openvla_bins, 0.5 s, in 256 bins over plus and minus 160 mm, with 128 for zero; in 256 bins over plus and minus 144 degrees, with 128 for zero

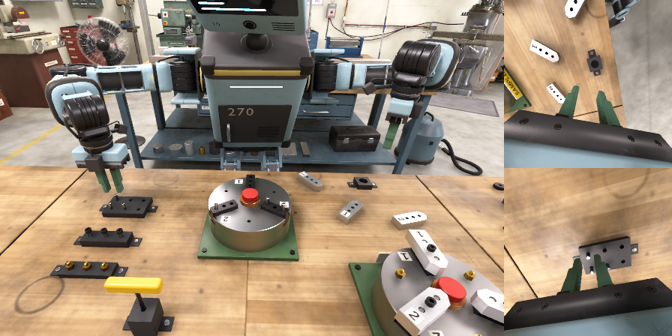R -371 51 687, -2 84 54, 100 2 -1, 24. L 369 -72 695, -2 84 54, 52 -45 73, 34. Base. Camera 480, 2 -84 -54

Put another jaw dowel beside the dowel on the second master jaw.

128 144 138 128 128 128 55 128 128 128 128 128 128 79 128 128 128
